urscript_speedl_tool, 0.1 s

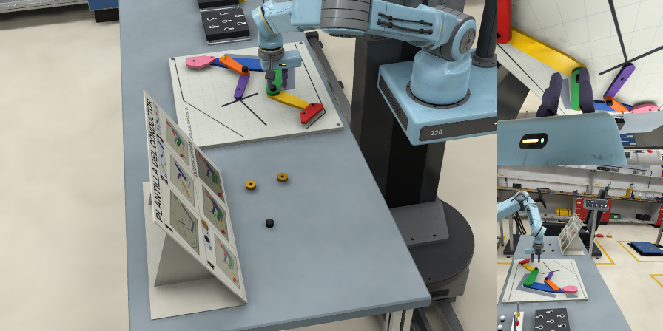R 18 986 1538, 0 100 0, -99 0 -16, 28. Base. Camera 1061, -3 64 77, 100 5 0

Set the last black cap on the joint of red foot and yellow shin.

speedl(in_tool([0.273, 0.065, -0.003, 0.00, 0.00, 0.00]), a=5)
rq_move(156)
set_base([0.000, 0.000, 0.00])
